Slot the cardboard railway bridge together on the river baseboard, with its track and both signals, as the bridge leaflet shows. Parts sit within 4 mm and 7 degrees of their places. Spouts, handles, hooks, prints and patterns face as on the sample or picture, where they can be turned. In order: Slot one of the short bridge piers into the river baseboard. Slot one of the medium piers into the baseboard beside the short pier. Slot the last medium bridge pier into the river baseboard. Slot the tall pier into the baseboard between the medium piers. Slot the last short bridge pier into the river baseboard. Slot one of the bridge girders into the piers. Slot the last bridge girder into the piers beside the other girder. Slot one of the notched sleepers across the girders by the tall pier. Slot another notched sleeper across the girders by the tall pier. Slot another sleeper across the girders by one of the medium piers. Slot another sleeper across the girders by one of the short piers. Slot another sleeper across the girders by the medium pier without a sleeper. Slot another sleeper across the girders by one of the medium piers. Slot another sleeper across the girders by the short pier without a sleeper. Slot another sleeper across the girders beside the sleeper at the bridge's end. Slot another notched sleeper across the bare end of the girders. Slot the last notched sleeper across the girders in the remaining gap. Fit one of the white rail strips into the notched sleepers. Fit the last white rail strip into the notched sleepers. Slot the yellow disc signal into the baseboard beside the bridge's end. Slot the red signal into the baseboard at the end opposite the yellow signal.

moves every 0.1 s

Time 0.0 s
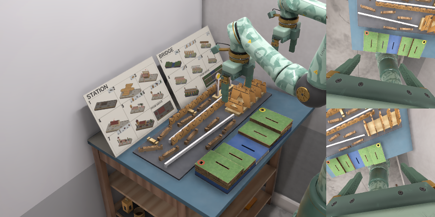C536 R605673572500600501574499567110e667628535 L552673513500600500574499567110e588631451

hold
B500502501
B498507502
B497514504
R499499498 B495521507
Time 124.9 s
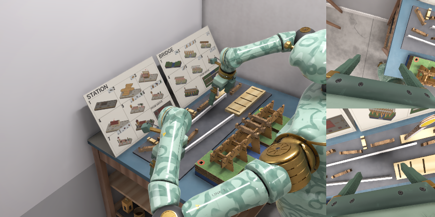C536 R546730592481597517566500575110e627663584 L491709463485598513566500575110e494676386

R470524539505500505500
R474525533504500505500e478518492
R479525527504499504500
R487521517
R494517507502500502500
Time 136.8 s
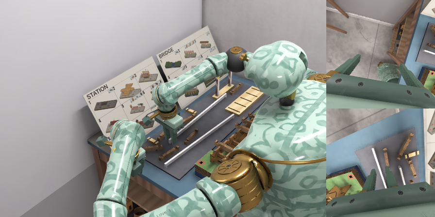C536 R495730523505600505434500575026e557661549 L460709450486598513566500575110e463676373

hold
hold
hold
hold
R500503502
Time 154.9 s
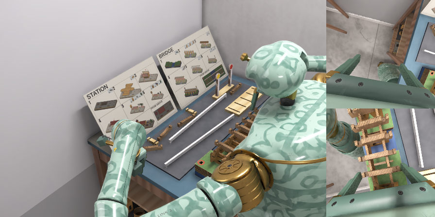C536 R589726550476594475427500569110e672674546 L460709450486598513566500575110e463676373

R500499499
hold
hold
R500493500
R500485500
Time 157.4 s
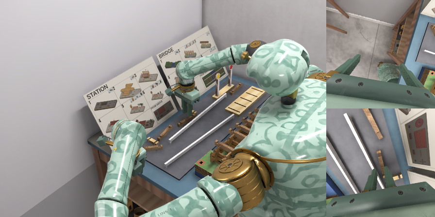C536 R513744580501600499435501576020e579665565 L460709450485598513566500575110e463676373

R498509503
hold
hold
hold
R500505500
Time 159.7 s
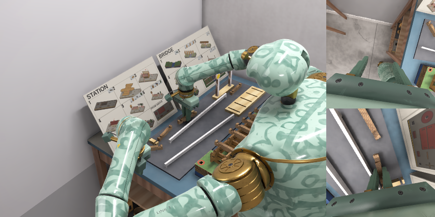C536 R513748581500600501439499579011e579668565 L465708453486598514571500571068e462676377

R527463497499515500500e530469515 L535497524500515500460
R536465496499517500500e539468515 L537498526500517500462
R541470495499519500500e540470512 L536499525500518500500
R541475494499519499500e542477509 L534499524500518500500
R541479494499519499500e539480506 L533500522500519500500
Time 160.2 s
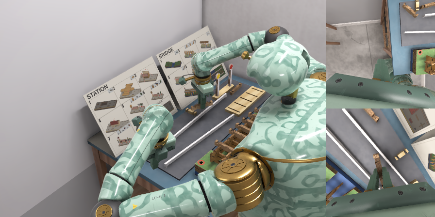C536 R531732578499600501465499594011e599652571 L484707465491598517589500546000e458677395

R540483495500519499500e539484504 L532501522500519500500
R539484495500520500500e541491503 L530501521500518500500
R540486494499520500500e542499502 L530501520500518500500
R540487495499519499500e543501501 L530501520500518500500
R539488495500519499500e541502498 L529501520500518500500
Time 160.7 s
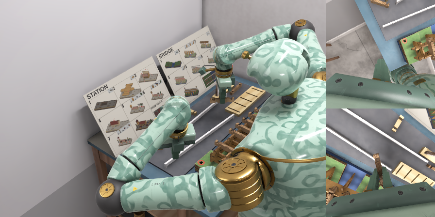C536 R551724575499600500500500600011e621648571 L500708476497598519599501514000e458680414

R539489494500519499500e543508496 L529502520500518499500
R540489495500519500500 L529501519500518500500
R542491495499519500500 L530503519500518500500e512510535
R542492494499519499500e544517488 L530502520500518500500e515511534
R544493494500520499500 L530503520500518500500e516511534
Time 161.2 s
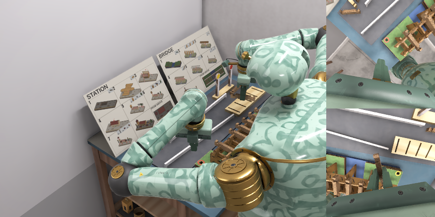C536 R572719571499600500534500594011e644654566 L516709486503598518598500481000e464684432

R547493495500520499500 L531503520500518500500e518510534
R549495494500519499500 L532504521500518500500e519508533
R551497493500518499500 L533504522500518500500e519503531
R548502493499516500500 L535506523500518500500
R541506495499513500500 L536508523500518500500
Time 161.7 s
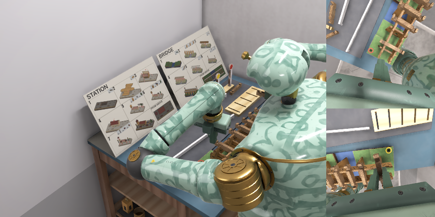C536 R597717567498600501563500578011e668670551 L534712497509598515586500449000e475688450

R526512497500509499500 L534510523500516500500
R512513499 L529512520500513500500e530519522
R504509499 L520513514501509499500e523520512
L510512507501505499500e511513503
R500499499500501500500 L503507502501502500500
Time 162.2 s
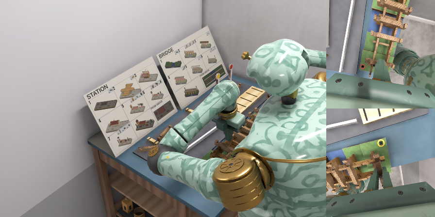C536 R604722566499600501569500573011e673674544 L547718505512598513573500432000e488695459

L501503500
R500500500500500500500
L500499499500500500500
L500499499
hold
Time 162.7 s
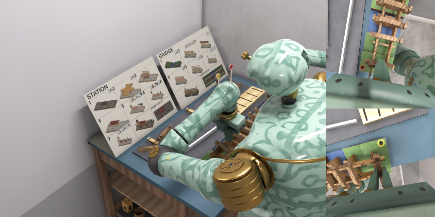C536 R604722566500600500569500572011e673674544 L547718505512598513573500432000e488695458

R500501500 L500502499
R500503500 L500504498
R500503500 L499506498
R501503500 L499506498499500500500
R501504500 L499505498
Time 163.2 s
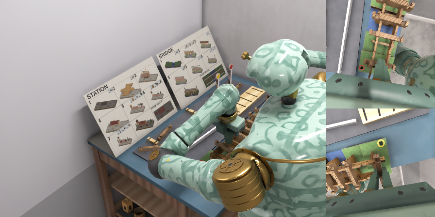C536 R604723566500600500569500572011e673674544 L547721504512598513573500431000e488697457

R500505500 L500504499
R500505499 L500504499
R500505499 L500503499
R501505500e501505498 L500502499
R501503501
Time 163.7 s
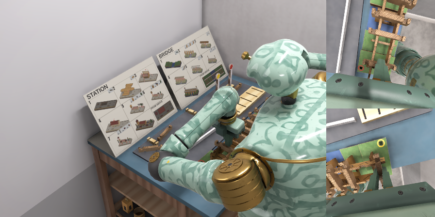C536 R604726566500600500569500572011e673675544 L547723504512598512573500432000e488699456

R501502502
R499501501
R498502500
R498502498
R500501497
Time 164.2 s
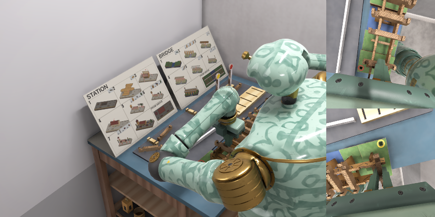C536 R604727566500600501569500572011e673675544 L547723504512599512573500431000e488699456

R502502497500500501500
R503503498
R502504500
R501505501
hold
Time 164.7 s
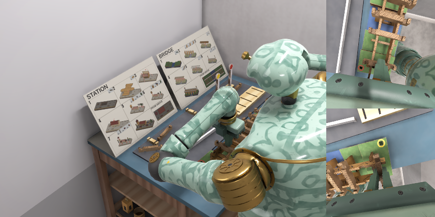C536 R604727566499600501569500573011e673676544 L547722504512598513573500432000e489699456

R501505501
hold
hold
R501503500
R500501499500500500514
R500500499 L500498500
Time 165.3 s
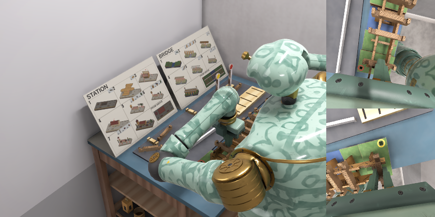C536 R604727566499600500569500573026e673676544 L547723504512598512573500432000e488699456

L500495499
L501495499
hold
hold
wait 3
L499500499
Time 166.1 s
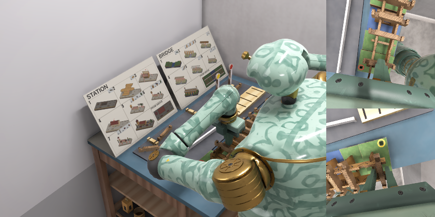C536 R604727566499600500569500573025e673676544 L547721504512599512573500432000e488697457

hold
L500499499
hold
hold
R501494500 L497495501501499500500
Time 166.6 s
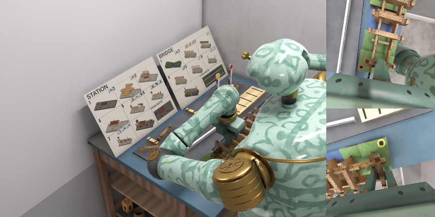C536 R604727566499600500569500573025e673676544 L547721503512599512573500432000e488697457

R500487502 L494490502501497500540
R495484512501500501500 L487483505501493500540e492488500
R489486524502499502540 L480479509502490499540
R484493537503499503540 L475478511503487499540
R481501545503499504540 L472478512503485499540
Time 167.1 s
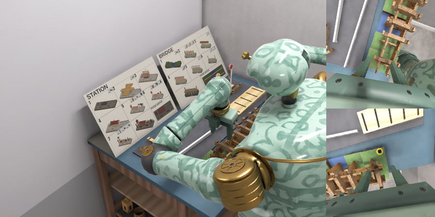C536 R601721575497600503568500573066e670672548 L539713507511598517582501443070e483690456

R480506548504498505540 L471478512503485499540
R479509548505498505530 L471480512503485499500e489486495
R480510548505498506500 L471482512503487500500e492490495
R480511548505498506500 L473485511502489500500e493491496
R480513547506498506500 L479491508502492500500
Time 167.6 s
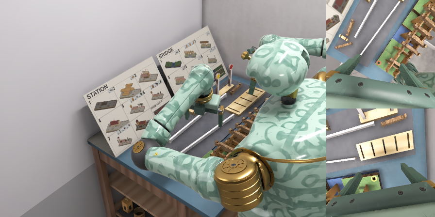C536 R591725601488599509566501575110e659663559 L524703515507597524594502465110e477683454

R480515547506498506500 L486498505501495500500
R480515547506498506500 L493500503
R480516547506498506500 L498500501500499500500
R481518546505499506500
R481520544505499505500
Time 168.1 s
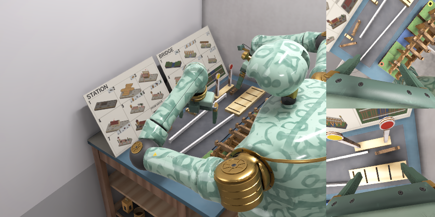C536 R581734626478596517563501578110e642659568 L520702516506597525595502470110e476683453

R484521538504499504500 L501500499
R487522531504499503500
R492520519503499502500
R497516509
R500508503501500501500
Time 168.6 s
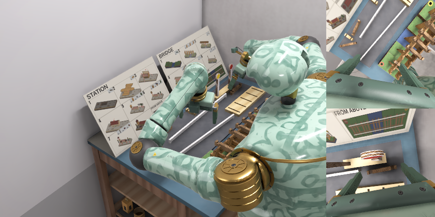C536 R576744640474594521561500579110e627666572 L520702516506597525595502470110e476683453

hold
hold
hold
R501505499
R501511498
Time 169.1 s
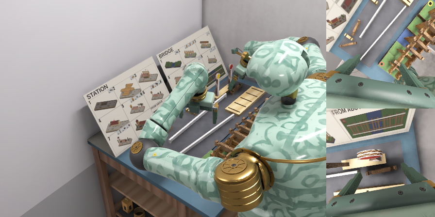C536 R576746640473594522562500579110e627666572 L520702516506597525595502470110e476683453

R501515498
R500514499
R500512499
R501508500500501501500
R501504500
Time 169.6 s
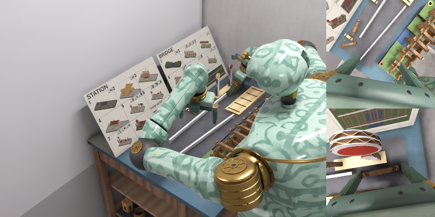C536 R576753640473594522562500579110e625670572 L520702516506597525595502470110e476683453

R500501499500500500500
hold
R500499499500500500483
hold
R501500500
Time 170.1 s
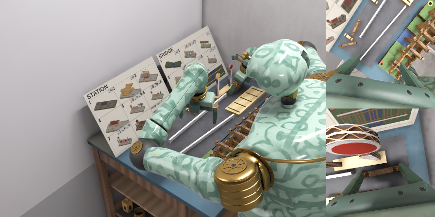C536 R576753640473594522562500578098e625670572 L520702516506597525595502470110e476683453

hold
hold
hold
R500493499500499500500
R500484499500497500500
R501472496500494500500
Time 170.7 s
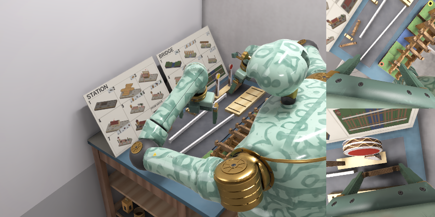C536 R576749640472594521560500580098e626669572 L520702516506597525595502470110e476683453

R502464491500489500500
R504459483500485500500
R506459476500482500500
R508464470500481500500
R509470467500481500500
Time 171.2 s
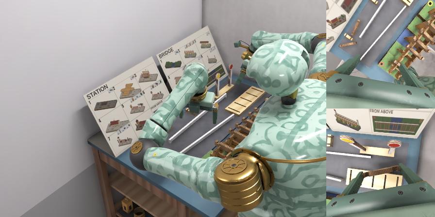C536 R579729628467594513534499594098e641662568 L520702516506597525595502470110e476683453

R509475465499481500500
R509479465499481499500
R510482464499480499500
R510485464499480500500
R510487463499481500500
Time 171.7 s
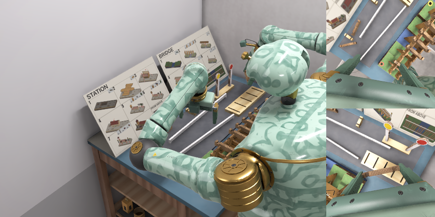C536 R583719610465594501500499600098e654662562 L520702516506597525595502470110e476683453

R511489463499481500500
R511490463499480500500
R511491462499480500500
R511493461499481499500
R512495459499481499500
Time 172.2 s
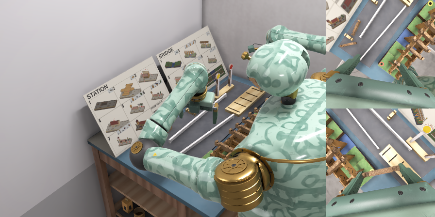C536 R588715590468594489466499594098e664665555 L520702516506597525595502470110e476683453

R512496458499481500500e515509486
R513497457499480500500e515511485
R514500454499480500500
R514502452499481500500
R514508454499483499500
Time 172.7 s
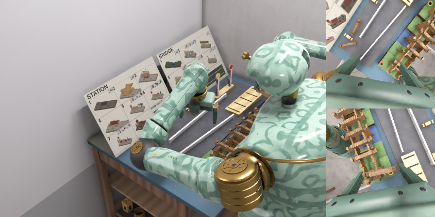C536 R594715566473594479436499577098e672670546 L520702516506597525595502470110e476683453

R512512461499486499500
R508514475499491500500
R504514489499496500500e503506495
R501509497
hold
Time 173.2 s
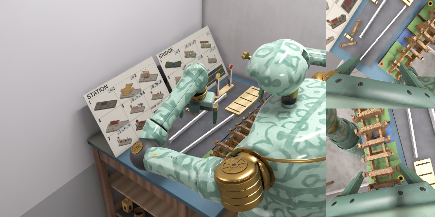C536 R596721558476594476428500569098e675672542 L520702516506597525595502470110e476683453

R500500499
hold
hold
hold
R501501500
R501503500
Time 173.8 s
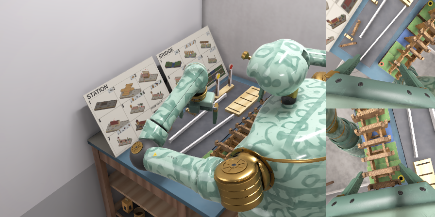C536 R596721558476594476428500569098e675672542 L520702516506597525595502470110e476683453

R501505499
R501505499
R501505499
R501505500
R500505500
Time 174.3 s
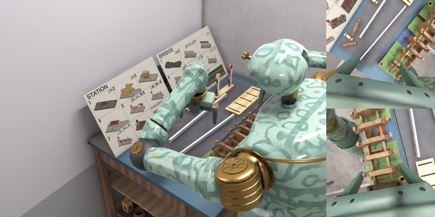C536 R597724557476594476428500569098e676673541 L520702516506597525595502470110e476683453

R501504501
R501503501
R500502501
R498502500
R498501498
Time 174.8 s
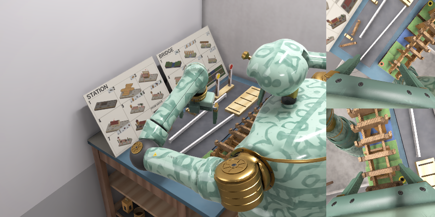C536 R596726558477594476428500569098e675672542 L520702516506597525595502470110e476683453

R499501497
R501501497
R503502497
R502503499
R501505500
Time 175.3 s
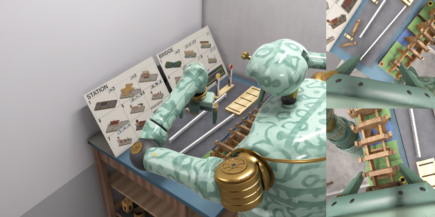C536 R596726557476594476428499569098e676673541 L520702516506597525595502470110e476683453

hold
hold
R501503500
R500501500500500500512
hold
R500500499
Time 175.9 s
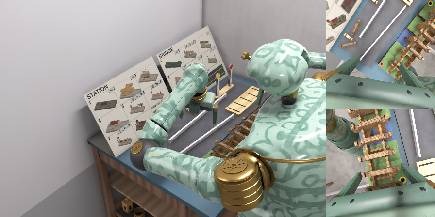C536 R596726558476594475428500569110e676672542 L520702516506597525595502470110e476683453

hold
hold
hold
R500493500 L495500502
R500485500 L488502504501498500500
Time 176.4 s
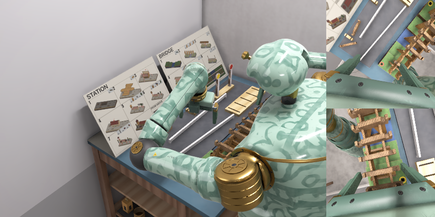C536 R596725557476594475428500569110e676672541 L520702517506597525595502470110e476683453

R500477499500502500500 L479508508501496500500
R499473499499506499500e500499501 L471515511501494500500e503520494
R498477500498511498500e498499502 L465522513501492499500e506528493
R496483501497516497460e496496504 L461527515502490499500
R494487501497518496460e497495504 L459530515502489500500
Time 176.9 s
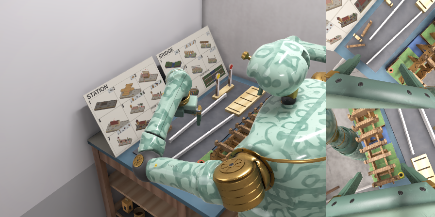C536 R596714558474594477440503580098e676671542 L504711524505596528598501481110e478693450

R494489501497519496460 L459531515503488500500
R494490501497519496460 L461532515503488500500
R493492500497518496461 L462533514503488500500
R492492501497518496500 L462534514503488500500
R493492501497519497500 L464535513502489500500
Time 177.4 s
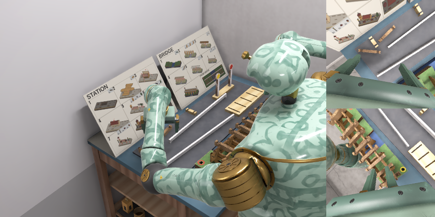C536 R592709558474595481470511595026e673668545 L484728532500595532600500502110e484703448

R493493501497519497500 L470533511502491501500
R493494500497518496500 L477530509502493501500
R492494501497518496500 L486524506
R492494501497519496500 L494517503501498500500
R492493501497519497500 L499508501
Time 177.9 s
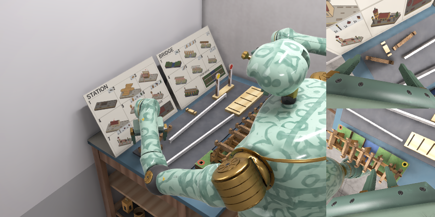C536 R588705559474595484506518598026e671665548 L474743537496594533599499513110e486705448

R492494500497518497500 L500502500
R491494501497518496500
R490495501497518496500
R490495501497519496500
R490495501497519496500
